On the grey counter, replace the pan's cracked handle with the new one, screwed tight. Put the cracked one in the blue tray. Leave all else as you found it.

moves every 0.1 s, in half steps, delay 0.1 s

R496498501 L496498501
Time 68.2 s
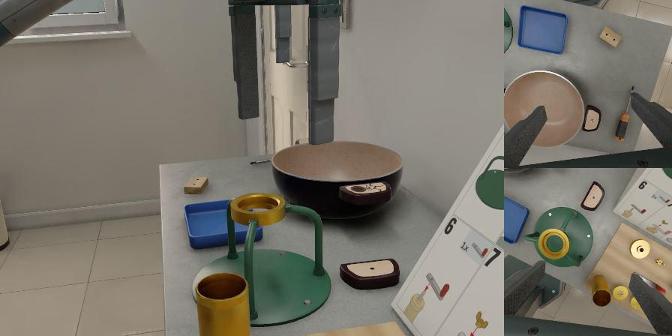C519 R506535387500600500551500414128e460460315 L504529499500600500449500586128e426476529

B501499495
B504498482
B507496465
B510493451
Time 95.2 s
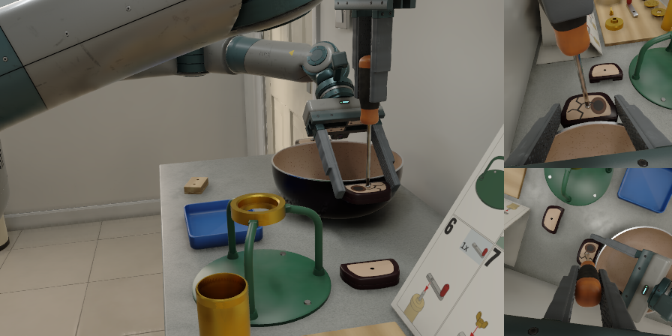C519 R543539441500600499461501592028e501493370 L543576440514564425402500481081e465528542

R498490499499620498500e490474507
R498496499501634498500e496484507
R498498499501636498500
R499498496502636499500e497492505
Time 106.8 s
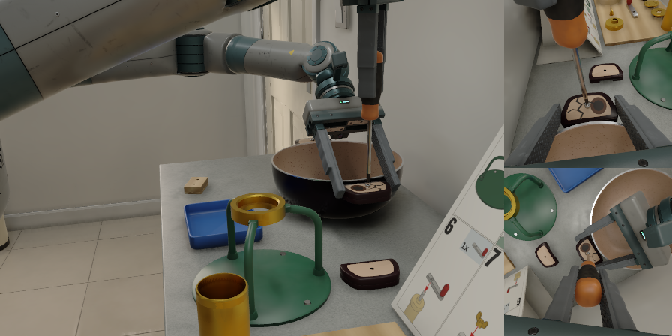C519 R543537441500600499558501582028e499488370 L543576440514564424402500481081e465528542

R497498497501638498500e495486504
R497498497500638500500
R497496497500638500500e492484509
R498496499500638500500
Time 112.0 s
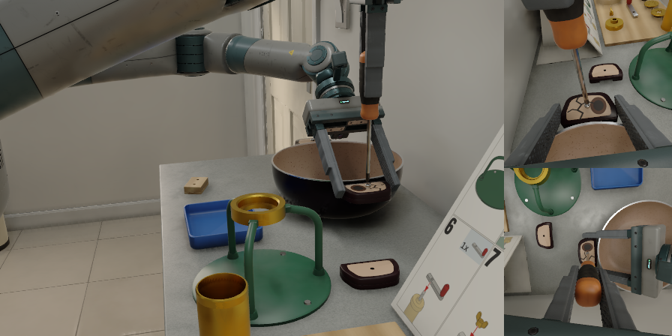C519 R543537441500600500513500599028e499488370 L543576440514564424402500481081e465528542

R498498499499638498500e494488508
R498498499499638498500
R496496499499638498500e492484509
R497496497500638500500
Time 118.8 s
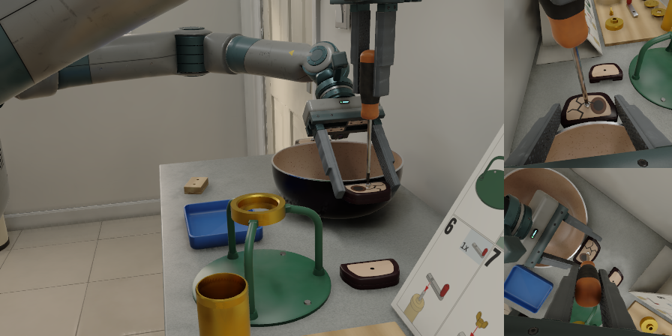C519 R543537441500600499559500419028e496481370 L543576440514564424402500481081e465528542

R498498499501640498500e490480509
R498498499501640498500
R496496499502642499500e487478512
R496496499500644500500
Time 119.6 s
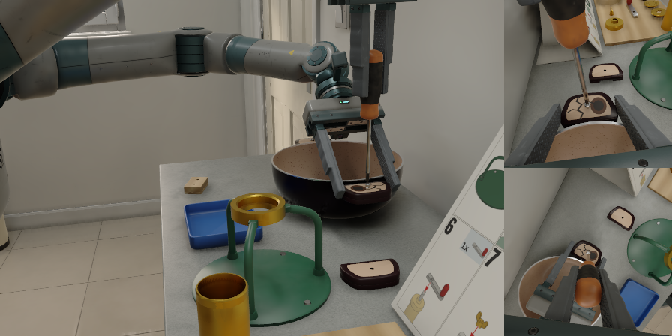C519 R543537441500600499413499451028e492473373 L543576440514564424402500481081e465528542

hold
hold
R497498497500500500500
R497500497500510500500
R497506497500544500500
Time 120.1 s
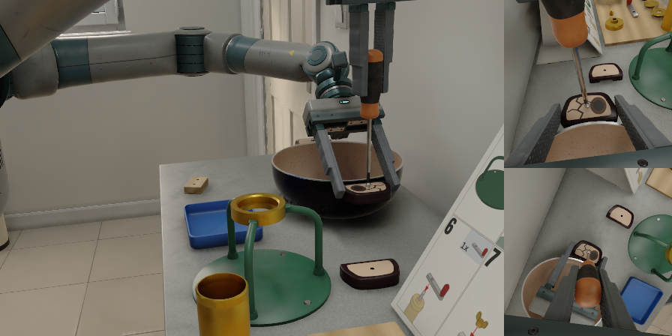C519 R543537441500600500412500453028e491472372 L543576440514564424402500481081e465528542

R497510497500566500500
R497510497500542500500
R498504499500492500500
R498500499500434500500e511520503
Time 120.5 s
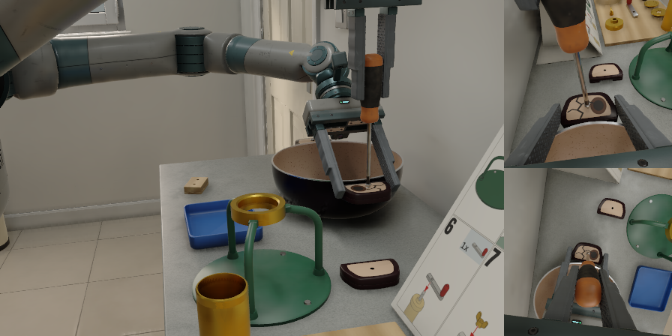C519 R543538441500600500403500477028e491471372 L543576440514564424402500481081e465528542

R498500499500396500500
R497500497501374502500e516528499
R499500496501366502500
R499500496501364502500
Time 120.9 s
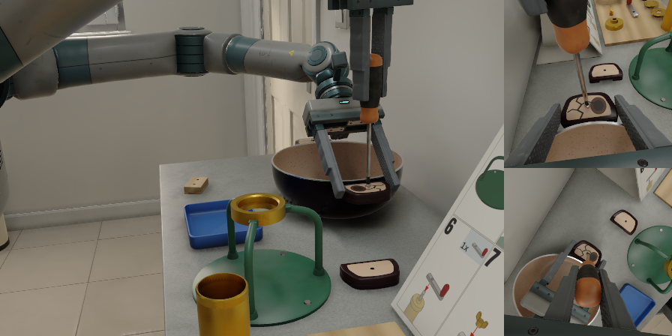C519 R542538441501600499426500433028e492474371 L543576440514564424402500481081e465528542

R498500499498364501500e517534501
R498500499498364501500
R498500499500364500500e514528504
R499500496501366502500
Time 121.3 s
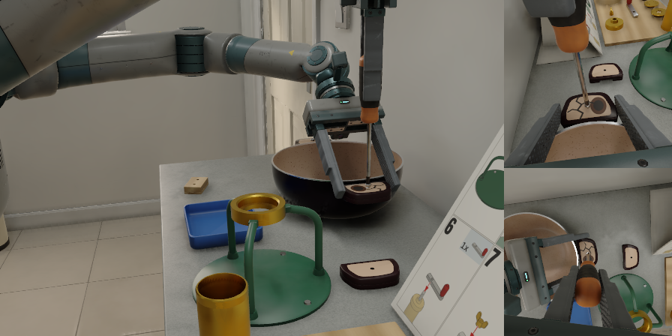C519 R542538441500600499501499400028e495479370 L543576440514564424402500481081e465528542

R499500496501366502500e511526503
R499500498500366500500
R498500499500364500500
R498502499500364500500e513524509
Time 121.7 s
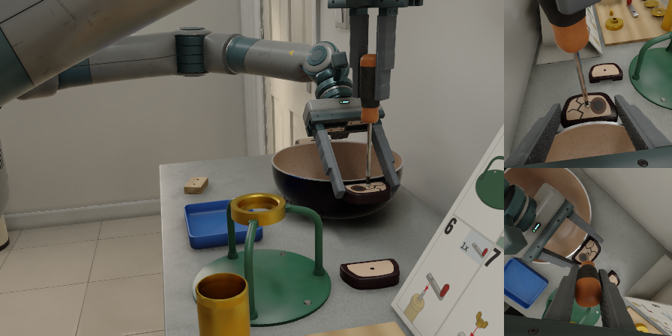C519 R543538441500600500567500426028e497483369 L543576440514564424402500481081e465528542

R498502499500366500500
R498502499500366500500
R498502499500366500500e509522508
R498502499498366501500
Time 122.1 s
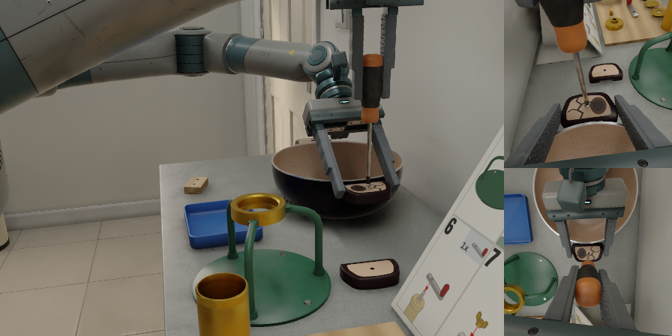C519 R543538441500600500599500511028e498486369 L543576440514564424402500481081e465528542

R498502501498366501500
R498502501498364501500e507520510
R498502499501364502500
R498502499501366502500
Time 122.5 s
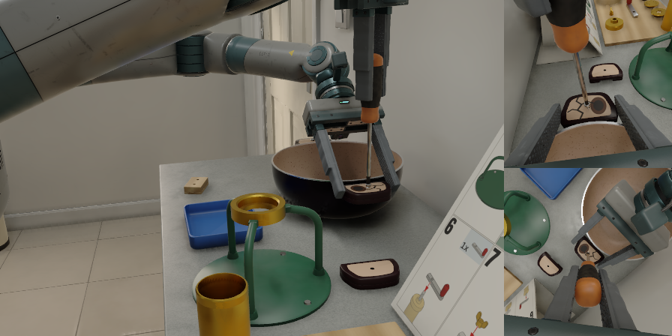C519 R543538441500600499559500581028e500489370 L543576440514564424402500481081e465528542

R496502499500366500500e506518506
R496502499500366500500
R496502499500376500500
R498502499501416502500
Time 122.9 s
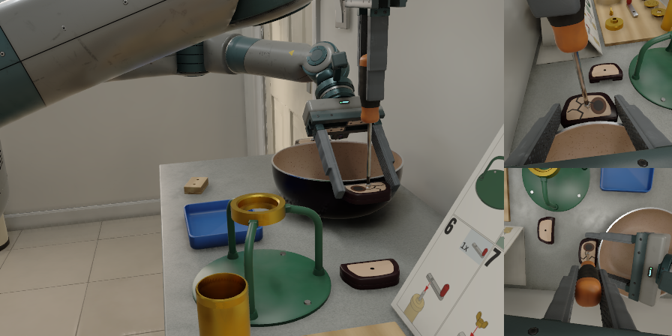C519 R543538441501600500480501598028e500492370 L543576440514564424402500481081e465528542

R498502499499458502500
hold
hold
hold
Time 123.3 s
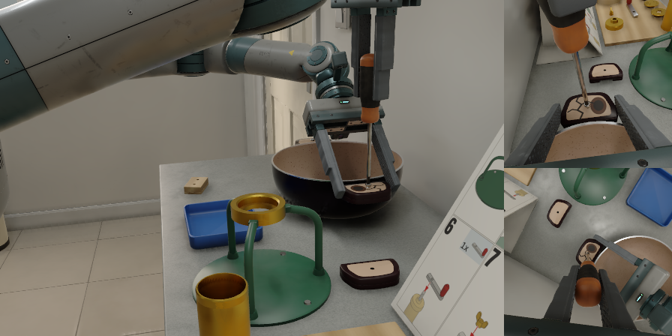C519 R543538441500600500445500584028e501493370 L543576440514564425402500481081e465528542

R496494499500502500500 L498498499500500500510
R498486499e497490509
R498476499e493484512
R493468498 L498496499502500499500
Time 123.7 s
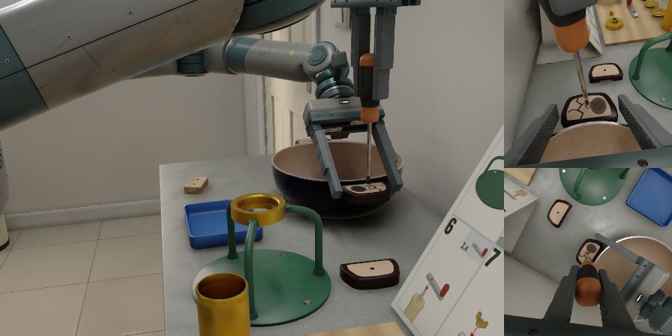C519 R543538441500600499445501584028e501493370 L543576440514564424402500481091e465528542

R478470488500498500500 L495498504511500501500
R461474474500496500500 L494496508520502504500e516454476
R437476457500492500500e493472435 L494498508531502505500e520438463
R419476445500490500500e488466418 L494500508538502507500e521430454
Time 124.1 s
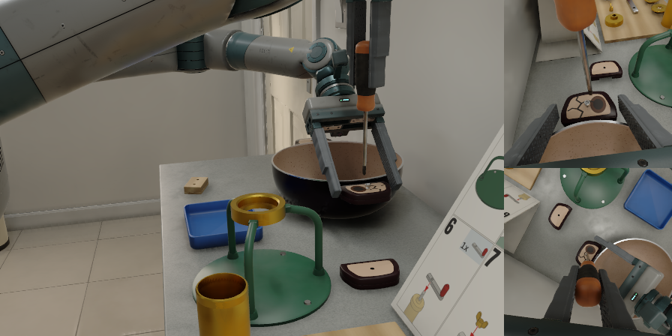C519 R540533440500600499445501583028e500489368 L543576441513568428402500481091e466524541

R405472437501488502500e484470413 L494502506542500506500
R400472434501488502500e484480415 L496500507542500508500
R399470435501488502500e476470415 L497500505542500508500
R399472435499488502500e469462419 L499502504542500508500
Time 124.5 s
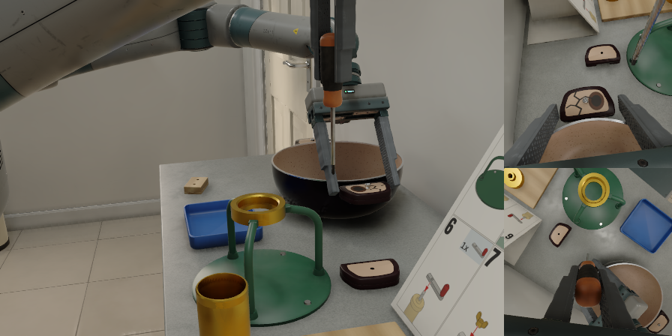C519 R527530431501600500440501580028e497483352 L542576442510581443402500482091e470511533

R396472433499488502500e466464423 L497502503542500506500
R397470435499488502500e470474428 L497502503542500506500
R397470437501488502500e471484432 L497502503542500506500
R402472440501488502500e473486437 L497502503540500507500
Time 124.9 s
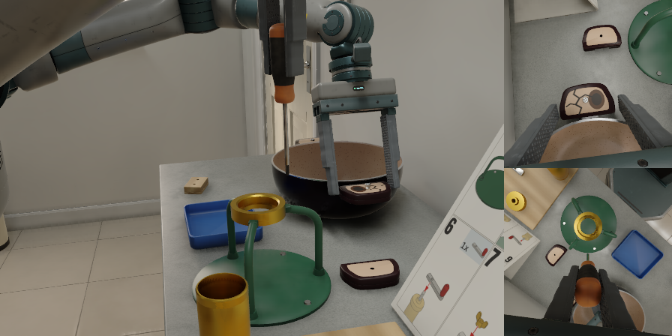C519 R509525420501600500434501575028e491477337 L542577443506594465402500482091e474502520

R412476445499488502500e475490447 L499500502538500507500
R425478454499490502500e479490458 L499500502533500507500
R441482466 L497500503526500504500
R457486475499496502500 L497500503520500502500
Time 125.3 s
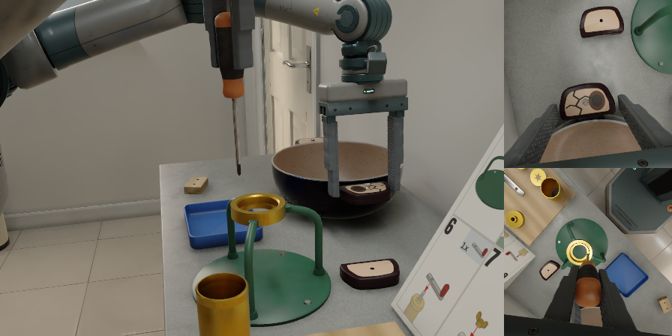C519 R491520408501600500428501569028e486474327 L542577443501600491402500482091e477496504

R473490487
hold
R494498500 L497498503502500499500
hold
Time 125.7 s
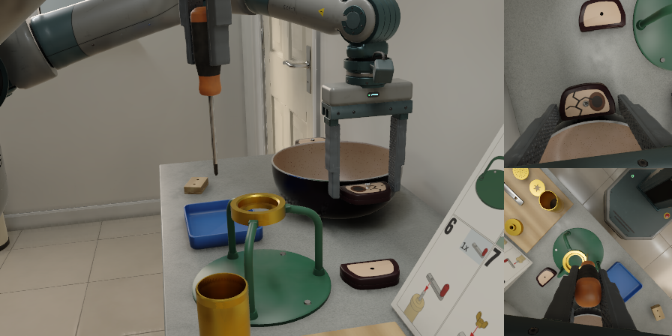C519 R486519405500600500427500568028e484473324 L542577443500600499402500482091e478495499

hold
hold
hold
R497498505 L499500502
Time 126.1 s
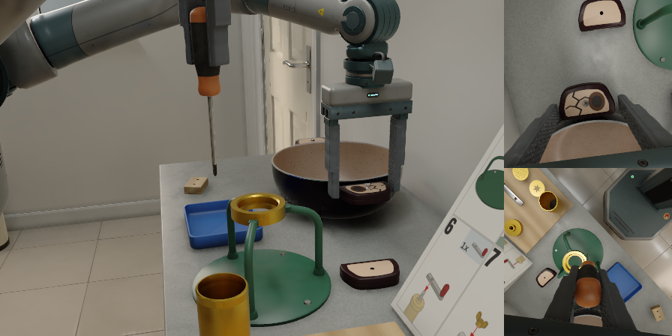C519 R486519404500600499427500568028e484473323 L542577443500600500402500482091e478495499

L497502503
R497498505
hold
hold
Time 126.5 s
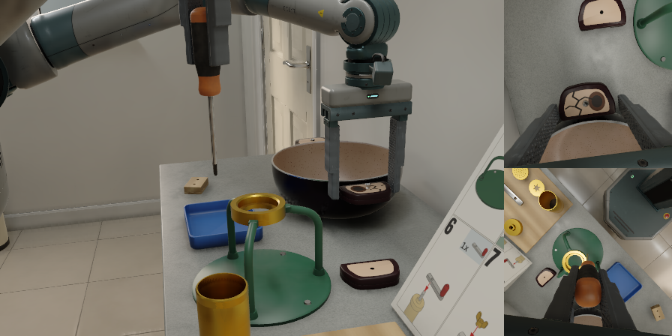C519 R486519405500600499427500568028e484473324 L542578444500600500402500482091e478495499

hold
L500498500500500500484
L502500499
hold
hold
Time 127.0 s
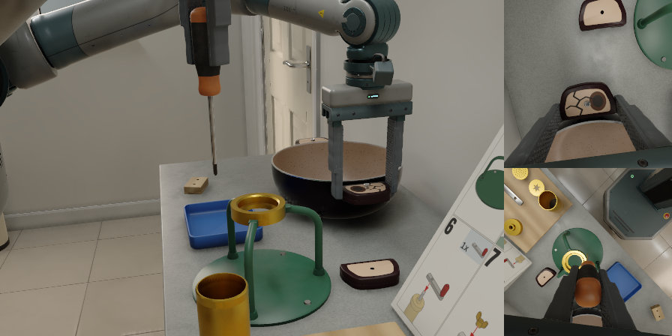C519 R486519405500600499427500568028e484473324 L542578443500600500402500482081e478495498

L498500501500498500493
hold
L498498501
L498496501
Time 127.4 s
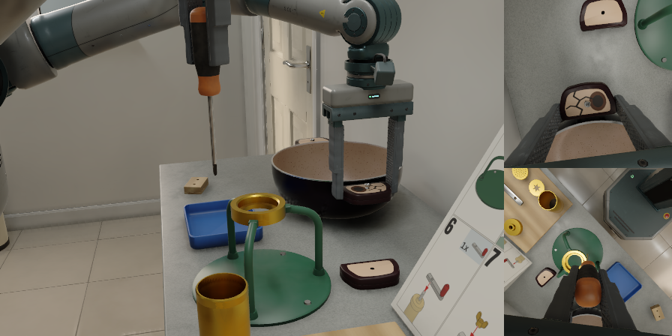C519 R486519405500600499427500568028e484473324 L542578443500600500402500482081e478496498

L499492498
L499486498
L498478501
L496470501
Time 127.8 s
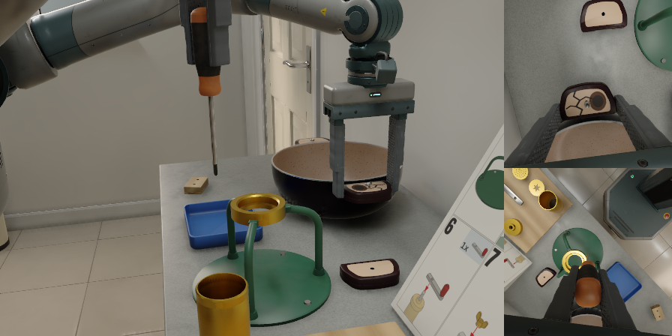C519 R486519405500600499427500568028e484473324 L543577443500600500402500481081e478495498

L496468501
L496470501
L498478501
hold
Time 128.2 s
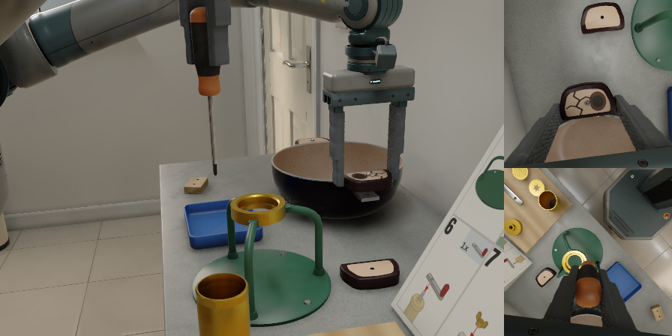C519 R486519405500600499427500568028e484473324 L542572443500600500402500481081e477493498

hold
hold
L475488508500518500500
L449478511500538500500
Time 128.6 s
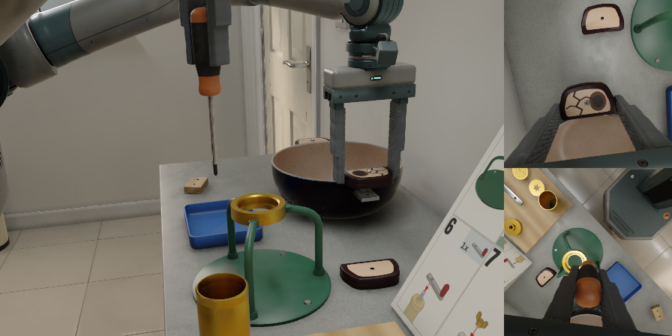C519 R486519405500600499427500568028e484473324 L543571443500600500402500481081e477492497

L416468519500564500500
L392468522498582501500
L374478526499596502500e462476587
L368492528501600502500
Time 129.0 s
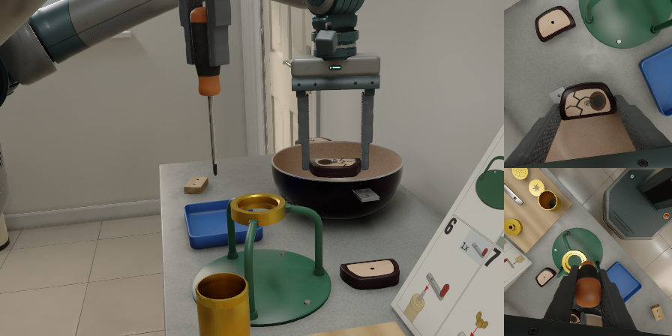C519 R486519405500600499427500568028e484473324 L528567446501600500402501522081e473487508

L366510528501602502500
L368526528501602502500
L374542526501598502500e479526567
L382552523501592502500
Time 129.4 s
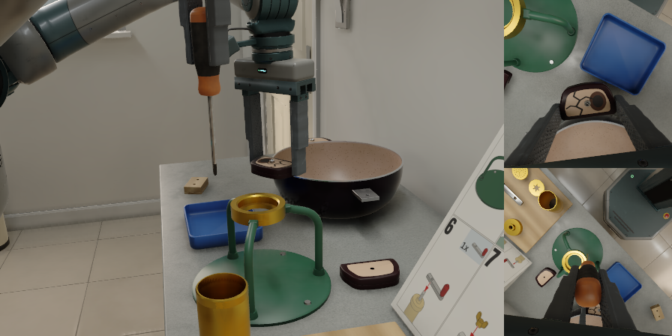C519 R486519405500600499427500568028e484474324 L508568450501600500428501570081e466486524

L397558519501578504500
L417560515501562504500
L445556511501542502500
L466548506500524500500
